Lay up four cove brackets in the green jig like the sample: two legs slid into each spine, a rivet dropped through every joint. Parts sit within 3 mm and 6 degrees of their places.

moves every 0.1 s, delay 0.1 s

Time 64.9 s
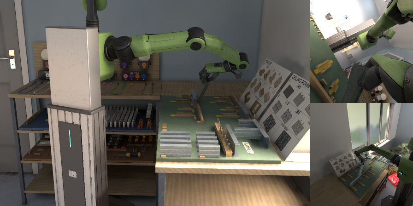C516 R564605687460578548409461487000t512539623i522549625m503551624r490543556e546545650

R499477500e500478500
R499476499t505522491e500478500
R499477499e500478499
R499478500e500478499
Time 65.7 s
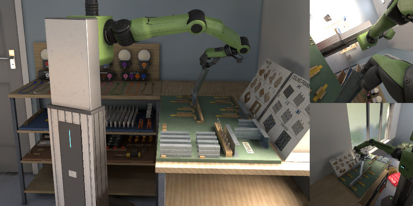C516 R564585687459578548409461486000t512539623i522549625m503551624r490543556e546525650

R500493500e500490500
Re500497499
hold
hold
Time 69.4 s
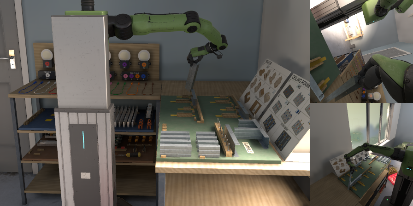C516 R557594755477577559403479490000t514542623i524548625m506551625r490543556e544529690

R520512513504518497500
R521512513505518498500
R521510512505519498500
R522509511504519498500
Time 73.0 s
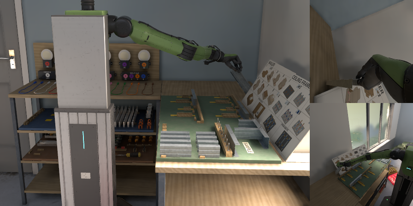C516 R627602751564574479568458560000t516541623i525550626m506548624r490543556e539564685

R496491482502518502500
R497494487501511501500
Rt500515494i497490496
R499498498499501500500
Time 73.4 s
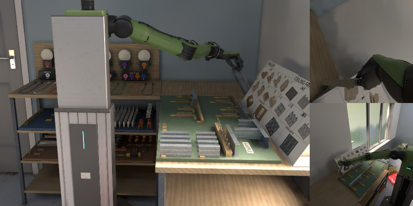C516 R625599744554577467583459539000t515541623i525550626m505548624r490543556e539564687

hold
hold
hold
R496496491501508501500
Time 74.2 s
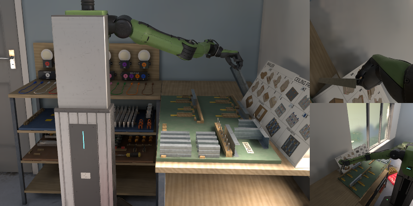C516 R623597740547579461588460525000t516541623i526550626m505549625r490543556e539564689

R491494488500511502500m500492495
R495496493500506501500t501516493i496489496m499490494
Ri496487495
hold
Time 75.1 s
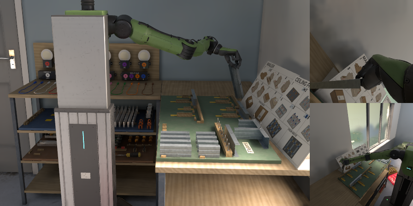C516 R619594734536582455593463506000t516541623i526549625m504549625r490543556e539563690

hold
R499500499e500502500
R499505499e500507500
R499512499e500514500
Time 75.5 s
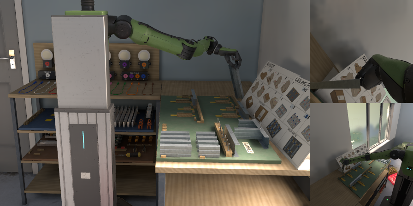C516 R619594734536582455592462506000t516541623i526549625m506549625r490543556e539563690

R500519499t500521491i494488495m499489494e500519500
R500529499e499524500
R502538500t503521490i495486494m500489493e498527499
R504542501e498527499
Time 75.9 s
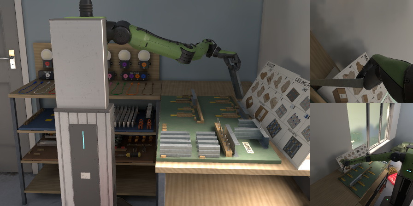C516 R617598733537582456592461505000t513542623i523551626m502550626r490543556e540570690

R505540500e499525498
R501525499t500522490m502493495e500521499
R498523497e500522500
R501526498t496524490i491483493m501496497e499523501
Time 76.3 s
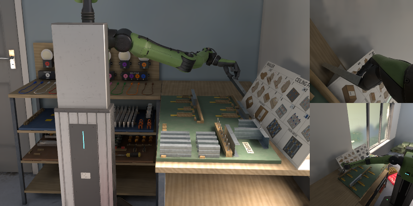C516 R618611734538582456592461506000t520539623i528552626m505547624r490543556e539580690

R504530500e499523502
R504529501e499523503
R501524500t493525489m500499500e499523503
R498521500i497482493m500496498e499523503
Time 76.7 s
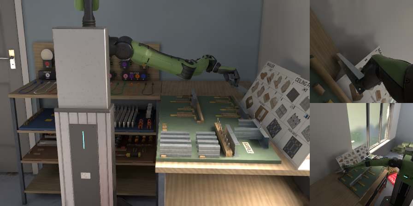C516 R619622734537581455592461506000t521539624i522553626m505543621r490543556e539589690

R499519500e500521503
R501515501t491525489e500516503
Re500508503
Rt489525489i498482493
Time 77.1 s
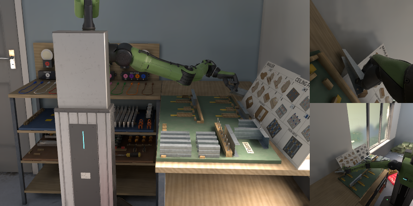C516 R619628734537581455592461506000t522539624i522554627m505540620r490543556e539598690

R500501500t488525488m500501500
hold
Rt487525488
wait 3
Ri498483493
hold
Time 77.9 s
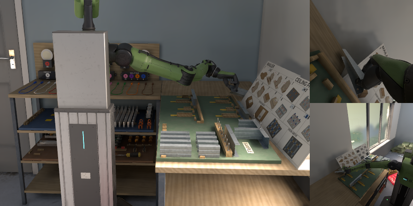C516 R618628734537581455592461506000t522539624i521554627m505541620r490543556e539598690

hold
R500498503503502502500t487523489i499480492m500499499
R500495506506504501500
R500492509509504501500i498481493m500499500
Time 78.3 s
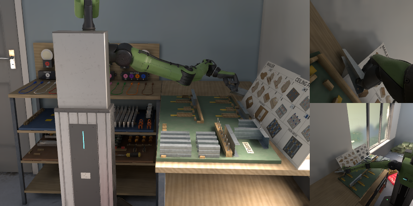C516 R619628735535583457592462502000t523540624i524555627m506541619r490543556e539598690

R500492511510504501500t484524488i495487495
R500491512511504501500
R501490512511504500500i497485495
R501489512511503500500i497487495
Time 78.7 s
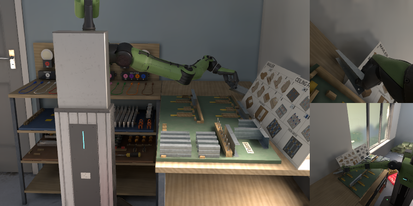C516 R619624739533589468592462490000t522538624i524553626m506542620r490543556e539597694

R502490512510502499500
R502491513510502499500i497488495m499496497
R503491513511501499500
R504489515512501498500t488523489i497489496m498491494
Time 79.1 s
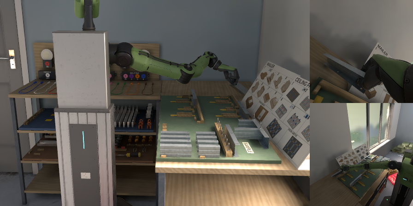C516 R619620745533592481591464482000t519539624i525552626m507547623r490543556e539596697

R504487517513500497500i498491497m497489493
R504487519514500497500
R505487519513499497500i497492497m499488492
R505487519513498497500i497494498
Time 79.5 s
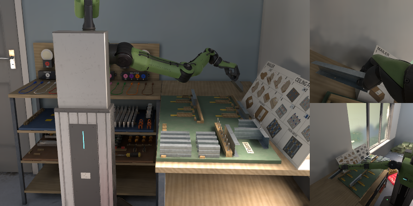C516 R621616752536593497590464475000t517539624i526551626m506547623r490543556e538595700

R505487519512497497500
R505487518511497497500
R504486518511496496500
R504485518510496496500
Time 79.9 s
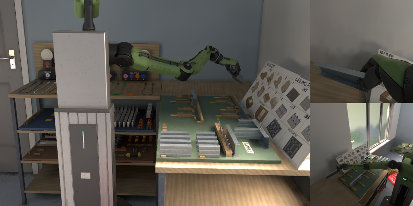C516 R624610762540590516589465472000t516538624i524551626m506547623r490543556e538594703

R503484517510496496500
R502483516509496496500
R501481514508496496500
R499479511507497497500m498487492
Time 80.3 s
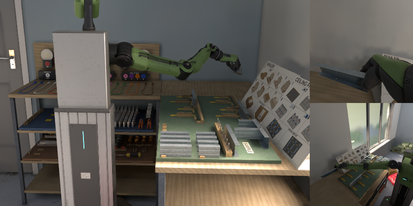C516 R626604769544585529589464472000t515538624i524551626m506547623r490543556e538593705

R497478509506498497500
R494477507505499497500
R493476504504499498500
R493478502503500498500
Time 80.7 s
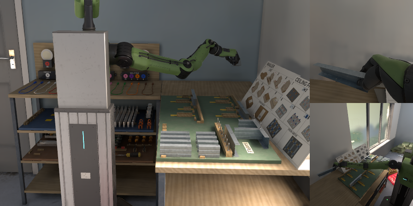C516 R624593773547580539588462472000t515538624i524551626m506547623r490543556e538592706

R493481501
R495489501501500499500
Rm498486491
R500500500
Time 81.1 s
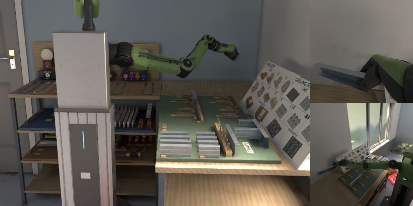C516 R622587774548578540588461471000t515538624i524551626m506547623r490543556e538590706

hold
R500499500m498485490
hold
hold
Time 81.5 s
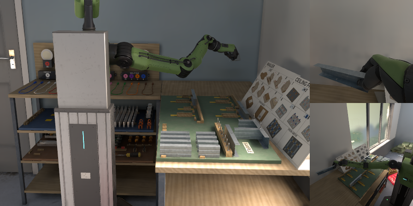C516 R622587774548578540588461471000t515538624i524551626m506547622r490543556e538590706

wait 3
R499500501
hold
hold
R500500500
hold
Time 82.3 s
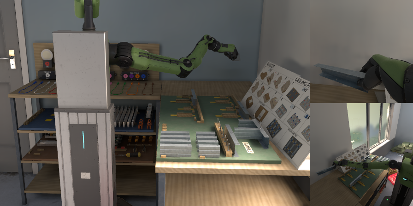C516 R622587774548578540588461471000t515538624i524551626m506547622r490543556e538590706

R500499500
R499496500
R499492500e500494501
R500488500e500488500
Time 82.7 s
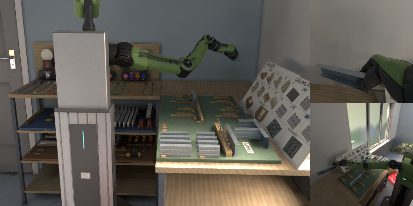C516 R622586774548578540588461471000t515538624i524551626m506547622r490543556e538590706

R500483500e500483500
R499480500e500480500
R499475500e500477501
R500472500e500476502
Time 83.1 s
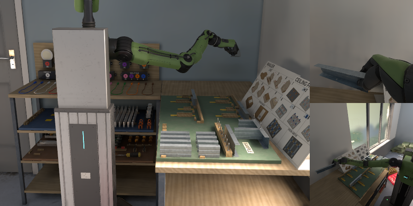C516 R622578774548578540588461471000t515538624i524551626m506547622r490543556e538583706

R500472500e500476502
R499474501e500477501
R499477501e500478501
R500478501e500478500
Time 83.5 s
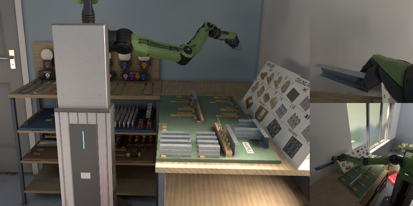C516 R622567774548578541588461471000t515538624i524551626m506547622r490543556e538573706

R500478500e500478500
R499476500e500477501
R499475500e500477501
R500475500t492523489m498485489e500477501
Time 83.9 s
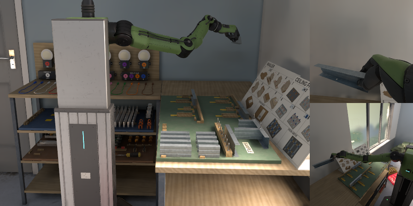C516 R622557774548578541588461471000t515538624i524551626m506547622r490543556e538563706

R500477500e500478501
R500477501e500478501
R500478501e500478500
R499477501e500478500
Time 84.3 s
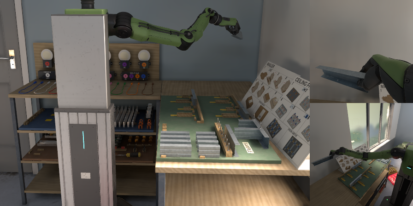C516 R622547774548578541588461471000t514537624i524550626m506547622r490543556e538553706

R499477500e500478500
R499476500e500477501
R500477500e500478501
R500477501e500478501
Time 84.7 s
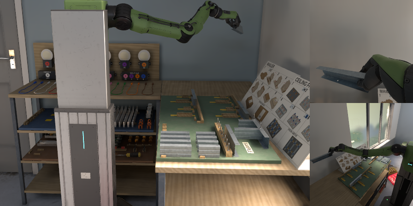C516 R622537774548578541588461471000t514537624i524550626m506546622r490543556e538543706

R500477501e500478501
R499477500e500478500
R499481500e500479499
R500486500e500483499
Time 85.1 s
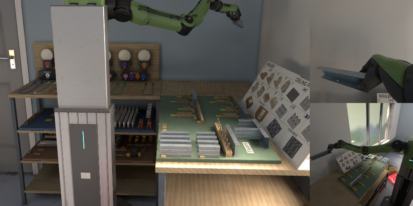C516 R622528774548578541588461471000t514537624i524550626m506546622r490543556e538533706

R500491500e500489500
R500495500
hold
hold
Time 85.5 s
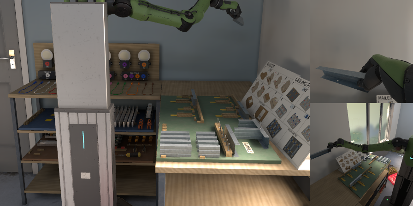C516 R622525774548578540588461471000t514537624i524550626m506546622r490543556e538528706

hold
R498504506502498497500
R496512512503495494500
R493522519504491491500
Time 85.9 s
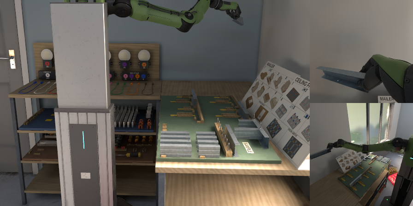C516 R622526776549576543587459472000t514537624i524550626m506546622r490543556e538528705

R489528523506487491500
R482534523506484492500
R477537521506482495500
R473540517505482498500
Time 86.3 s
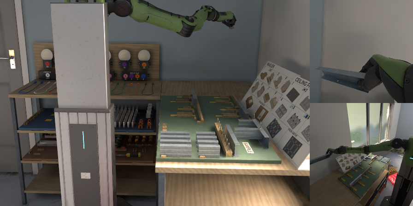C516 R616539786548566558586450487000t514537624i524550626m506546622r490543556e539534697

R470541513504483501500
R468542510503483503500
R468541506503483505500
R467541501502484507500
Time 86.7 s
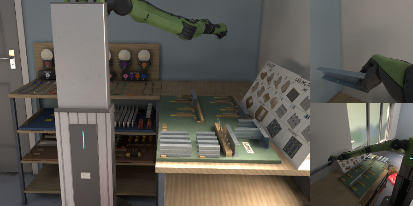C516 R603556792529564571588452507000t514537624i524550626m506546622r490543556e539538688

R466540497501485508500
R466539493500486509500
R465538491500487510500
R465536488499487511500
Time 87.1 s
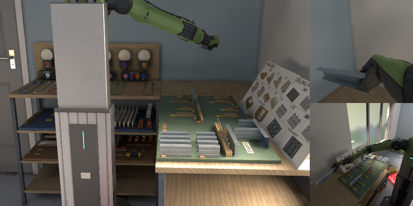C516 R588574791505565576589463526000t514537624i524550626m506546622r490543556e539539681

R465535485498488512500
R466533482498489512500
R466532481498489513500e501496487
R466531478497490514500
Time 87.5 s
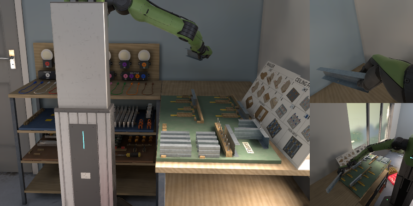C516 R572589784480565573589480542000t514537624i524550626m506546622r490543556e538538674

R466530476496490514500
R466527474495491514500
R466526471495492515500
R466523470495492516500
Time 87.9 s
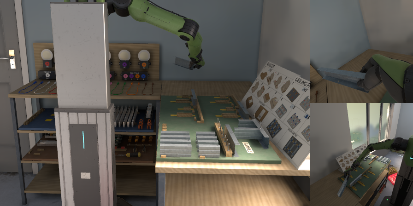C516 R556602774457562565584502554000t513537624i524550626m506546622r490543556e539537669

R466522468494492516500
R467520466493493516500
R468518465493494517500
R468516464492495517500
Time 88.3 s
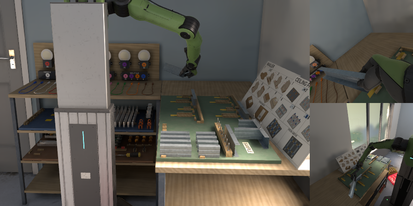C516 R540611759436554554575526561000t513537624i524550626m506546622r490543556e539534664

R468513463492495517500
R470510463492495517500
R471508462491496517500
R473506463491497516500
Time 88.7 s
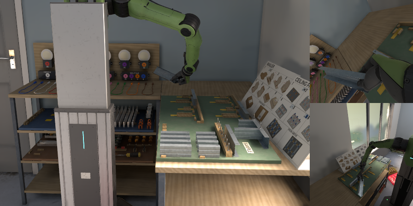C516 R526616743420541544561551561000t513537624i524550626m506546622r490543556e539531660

R475504466491497515500
R479502471493497512500
R485500478494498510500
R492500488
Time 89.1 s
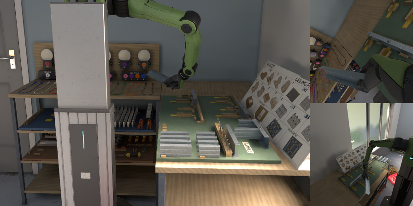C516 R516618729412529537546569556000t513537624i524550626m506546622r490543556e539528657

hold
Rt495525489m498485489
R500499500
hold
